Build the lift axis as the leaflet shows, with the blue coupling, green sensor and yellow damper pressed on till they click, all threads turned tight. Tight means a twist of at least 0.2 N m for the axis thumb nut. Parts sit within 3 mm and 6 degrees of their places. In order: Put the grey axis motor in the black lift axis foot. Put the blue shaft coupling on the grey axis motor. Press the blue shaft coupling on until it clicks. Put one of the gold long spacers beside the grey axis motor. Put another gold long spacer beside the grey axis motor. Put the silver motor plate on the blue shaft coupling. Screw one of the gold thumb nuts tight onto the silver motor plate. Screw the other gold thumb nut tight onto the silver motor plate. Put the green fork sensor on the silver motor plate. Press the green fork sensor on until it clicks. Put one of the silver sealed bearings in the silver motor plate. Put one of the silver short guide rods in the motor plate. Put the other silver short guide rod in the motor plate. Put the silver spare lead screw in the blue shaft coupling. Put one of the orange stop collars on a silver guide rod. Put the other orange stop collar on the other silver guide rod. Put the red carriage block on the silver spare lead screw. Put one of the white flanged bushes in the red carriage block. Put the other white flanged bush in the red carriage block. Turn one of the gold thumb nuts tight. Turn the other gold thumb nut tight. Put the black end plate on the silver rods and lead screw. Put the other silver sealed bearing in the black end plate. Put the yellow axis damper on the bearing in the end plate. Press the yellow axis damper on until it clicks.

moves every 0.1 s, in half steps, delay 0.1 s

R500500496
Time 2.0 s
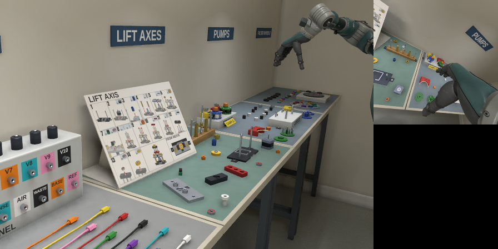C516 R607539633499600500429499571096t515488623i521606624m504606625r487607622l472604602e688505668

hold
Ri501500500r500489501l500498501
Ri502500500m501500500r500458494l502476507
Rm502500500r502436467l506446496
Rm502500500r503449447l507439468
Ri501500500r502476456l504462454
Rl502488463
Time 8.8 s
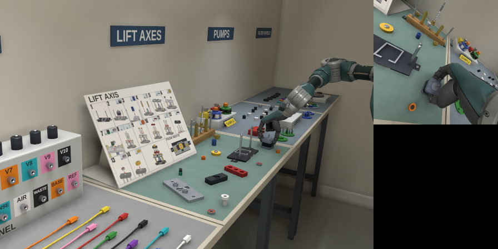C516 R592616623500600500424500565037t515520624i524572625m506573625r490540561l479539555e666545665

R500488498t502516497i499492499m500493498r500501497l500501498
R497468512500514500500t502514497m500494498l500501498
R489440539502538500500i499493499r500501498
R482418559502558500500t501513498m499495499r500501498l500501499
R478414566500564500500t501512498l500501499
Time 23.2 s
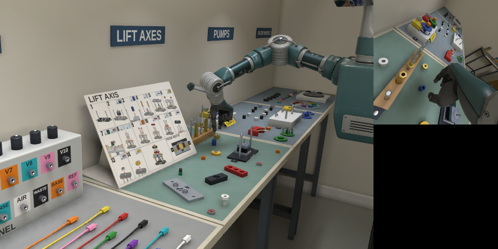C516 R538605620500600500548500588017t515524624i515569626m506543575r490540566l479539560e596524625

R491516506500432502500
R495516503502444502500
R498512500502460500500
R500506498500478500500
hold
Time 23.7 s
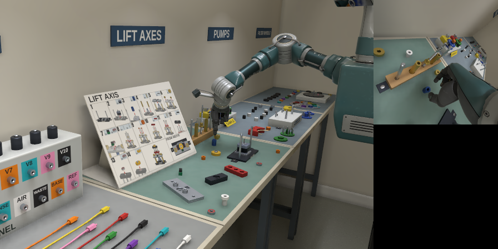C516 R536609622500600501501499600018t515524624i515570626m506543575r490540566l479539560e601523629

hold
hold
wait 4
R503518497
R505536497
R505544497
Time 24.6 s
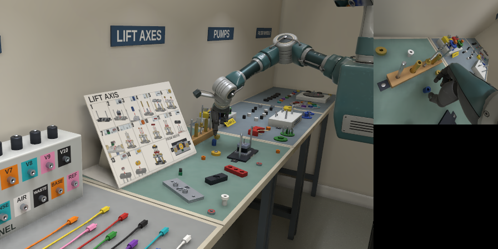C516 R536610622500600500499500600018t515524624i515570626m506543575r490540566l479539560e602523630

R502538498
R500526498
R500516498
hold
hold
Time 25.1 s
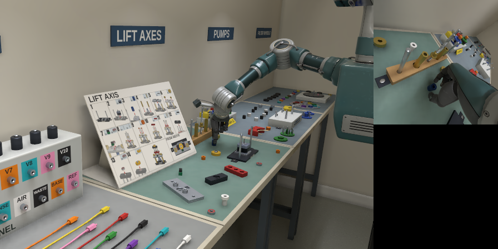C516 R536618622500600500499500600018t515524624i515570626m506543575r490540566l479539560e600528630

hold
Rt500504500i500493499
hold
Rt500504500
Rt500503500i501496500
Rt499503500i500496500
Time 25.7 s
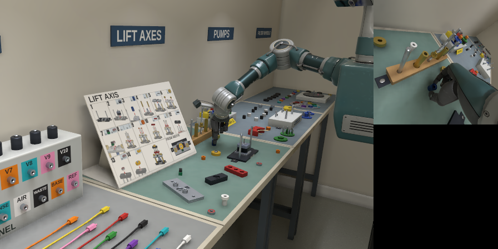C516 R536619622500600500499500600011t515528624i515564625m506543575r490540566l479539560e600528630

Rt499503500
Rt500504500i500496500
Rt500501500i500499500
Rt501505498i501494498m500500498r500500498l500500499
R503500497t501507498i501492497m500500497r500500497l500500497
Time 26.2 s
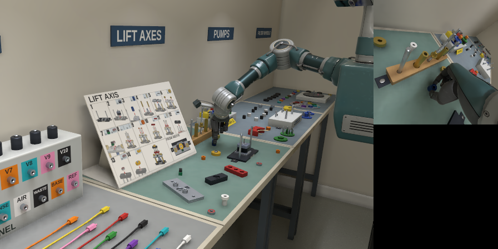C516 R536619622500600500499500600007t515530624i515561626m506543575r490540566l479539560e600528630

Rm500500497
Rt501509498i501493498m500500497r500500497
R500498498m500500497r500500497l501501498
Rm500500497l501501498
Rt501508498m500500497r500500497l501501498
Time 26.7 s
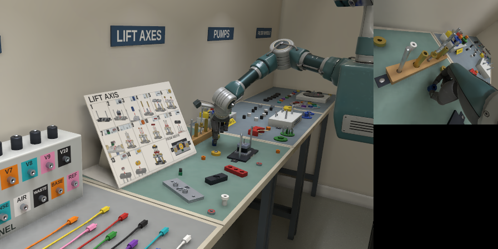C516 R536619622500600500499500600006t515531624i516560625m506544570r490540562l479540556e600528630

R500494498m500500497l500500498
R500488498t501507498m500500497r500501497l500500498
R516474483500490500500i501493498m500500497l500500498e510474502
R542458456500474500500m500500497e530454513
R565446436500460500500m500501498r500501499l500501499
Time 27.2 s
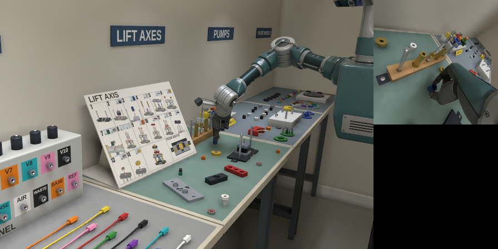C516 R538615620500600500495500600006t515531624i516560625m506544565r490541558l479541553e601526630

R572444430500454500500
R572446430500454500500
R570448429500454500500t501506499r499501499
R563458436500462500500
R552472450498476500500
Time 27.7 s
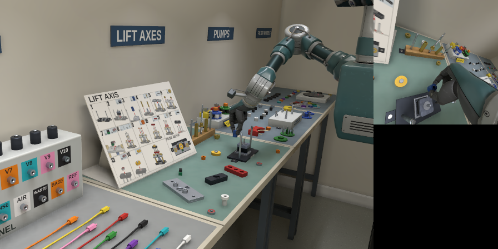C516 R556601603499600500456499590007t515531624i516560625m507545564r490542557l478542552e613513634

R533488468498488498500
R516496485
R503500495500498498500
hold
hold
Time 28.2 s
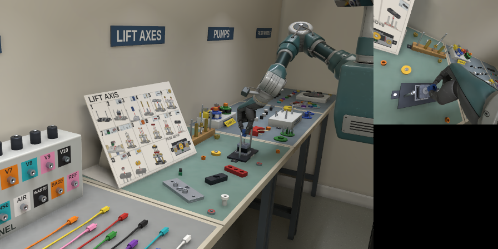C516 R562599597500600500449500586007t515530624i516560625m507545564r490542557l478542552e616511635

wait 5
R501502494t501511497i502491497m500499501r500500501
R503506495t502522492i504480492m500499502l500499501
R503510495t504534484i506468483m500500501
R503510497t505536482i506465480m500501499r500501499l501500500
R501510496t506535483l500501499
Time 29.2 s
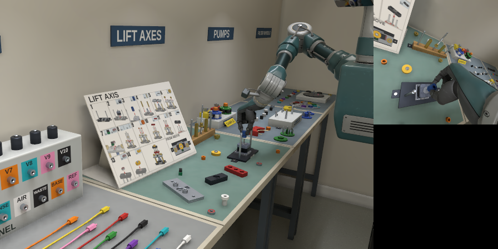C516 R562601597500600500449500586004t513533623i517559625m507545565r490542558l478541553e615512635

R500510498m500500498
R500510498r500501499l500500499
R500510498t508535483m500500499
R503514497
R503516497
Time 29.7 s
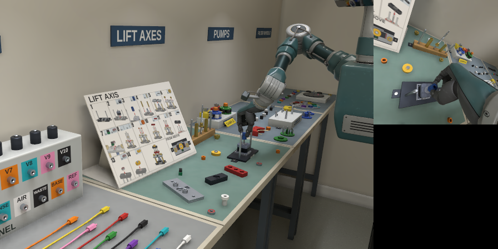C516 R562603597500600500449500586004t513533623i516559625m507545563r490543556l478541551e614513635

R502514498500500500500e495502497
Re497500497
hold
hold
R500502498
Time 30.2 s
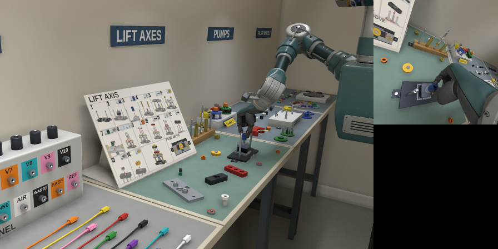C516 R562604597499600500449500586004t513533623i516559625m507545563r490543556l478541551e614513635

R501498496
R501498496
hold
hold
Rt504519493i503481492
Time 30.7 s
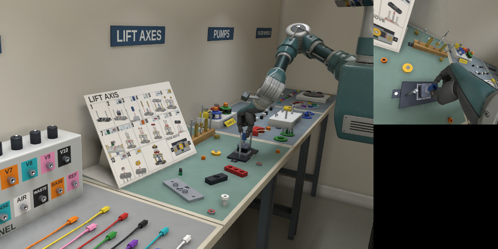C516 R562603597500600500449500586004t514533623i516559625m507545563r490543556l478541551e614512635

Rt499500500i500499500
Rt500499500i500501500
Rt500499500i500501500
Rt501499500i500502500
Rt501498500i500502500
Rt501495500i499505500m500498503r500498503l500499501
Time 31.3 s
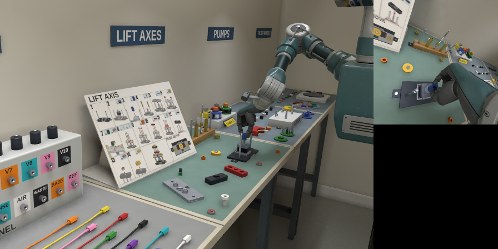C516 R562603597500600500449500586008t513530624i516562625m507545563r490543556l478541551e614512635

Rt501496500m500498505r500499504l501498505
Rm500500507r500498506l500499504
Rm500500507r500499503
R500496498r500500502l500500502
R500490498m500499503r500500502
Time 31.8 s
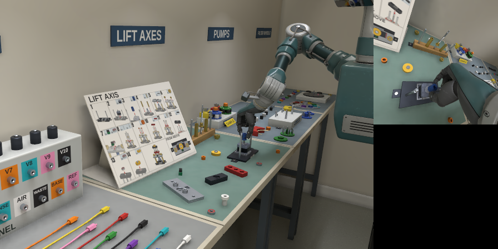C516 R562603597500600500449500586014t514526624i515567625m507544570r490541562l478540555e614512635

R503482497m500500502
R503478497r500500502l501500502
R503478497r500500502
R503482497
R501488496r500499501l500500501
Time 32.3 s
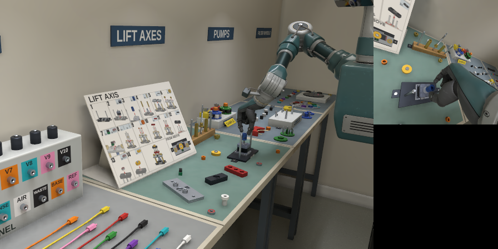C516 R563599597500600500449500586014t514526624i515567625m507543573r490541565l479540558e616510635

Rr500499501
Rm499500501
hold
Rt501504501i500495500
hold
Ri500495500
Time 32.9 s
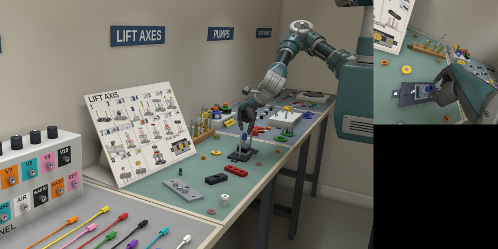C516 R562598597500600500449500586013t515526624i515566626m506543574r490540566l478540559e616509635

Rt500505500i500494500
Rt500506500
Rt500506500i501494500
Rt500505500i501494500
Rt500506500i501494500
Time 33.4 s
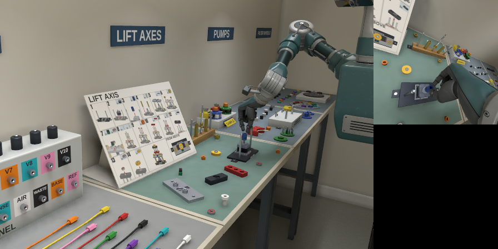C516 R563598597500600500449500586001t515534625i516558626m506543574r490540566l478540559e616509635

Rt500506500i501494500
Rt499506499i500496499
Rt500505498i501494498m500500499
R500504498t500506498i500494498m501500498r500500498l501500499
R500508498t500504499i500499500
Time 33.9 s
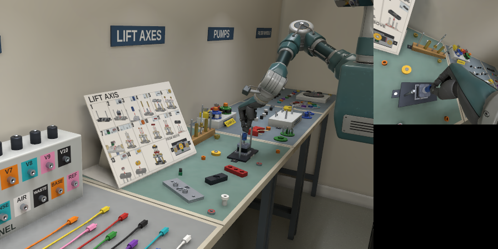C516 R563598597500600500449500586000t515539625i517550625m506543574r490540566l478540559e616509635

R503512497m500500499r500500499
R503512497t500506499i500499500
R503510497t501507498i501495498m500500499r500500499
R503514497t501509498i501493498m500500498r500501498l500500499
R505518497t501513496i502488496m500500497r500500497l500500498
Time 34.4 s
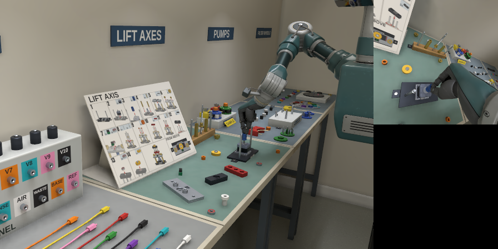C516 R562599597499600500449499586000t514541625i516552626m506543572r490540565l479540558e615511635

R507520497t501514495i502486495m500500497r500500497l500500498
R507524497t502510496i502489496m500500497r500500497l501500498
R507524497t502509497i502491497m500500497r500500497l500501498
R505522497t501502500i500498500m500501498r500501498
Ri500501500m500500502r500501502l500500501
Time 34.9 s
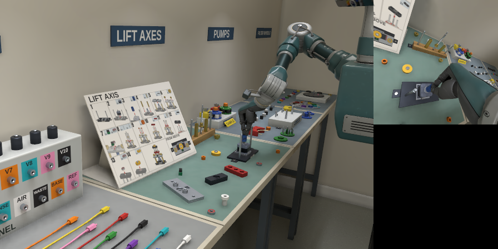C516 R562601597499600500449499586000t514541625i517550625m506543568r490540560l479540555e615512635

Rm500500505r500500504l500499503
Rm500500505r500499505l500499504
R504512499m500500504
R502504498r500500502
R502494498
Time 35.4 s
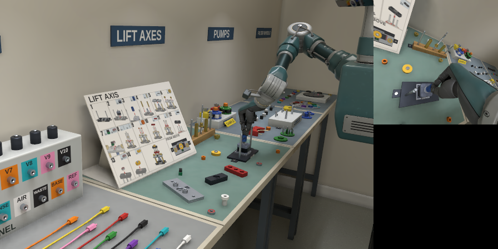C516 R563601597499600500449499586000t514541625i517550625m506543572r490540564l478539558e615512635

R500486498m500500501l501500501
R501478496r500500501
R501476496
R501476496
R501476496
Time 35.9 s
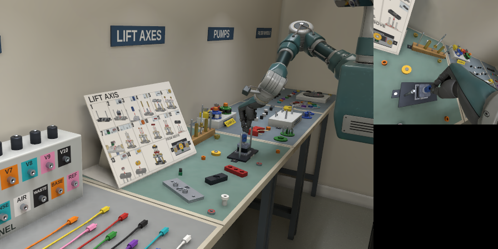C516 R563597597500600500449500586000t514540626i517551625m506543574r490540566l479539559e617510635

R500482498
hold
R500498498
R501498496
hold
hold
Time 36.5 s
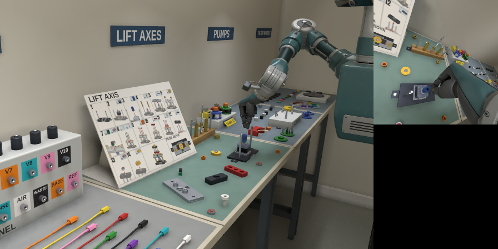C516 R563594597500600500449500586000t514540626i517551625m506543574r490540566l479539559e618508635

Rt501503499
hold
Ri500502501
Rt500495501i500507502m500500507
Rt500479503i499525504m499504525
Rt500460501i504546501m499528545
Rt501456497i506544498m500552542
